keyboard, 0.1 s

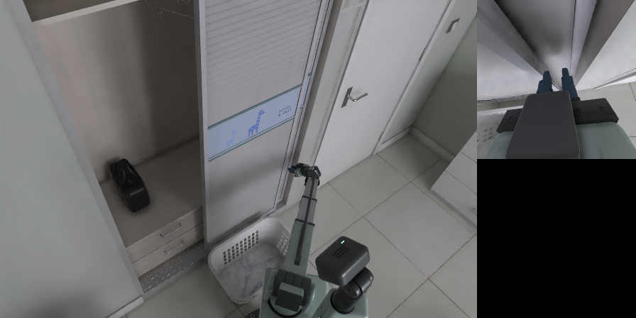R 438 1828 1456, -45 65 62, 81 0 59, 23. Camera 2418, 4 77 64, 100 -5 0

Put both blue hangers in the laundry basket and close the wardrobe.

> a8 w7 x22
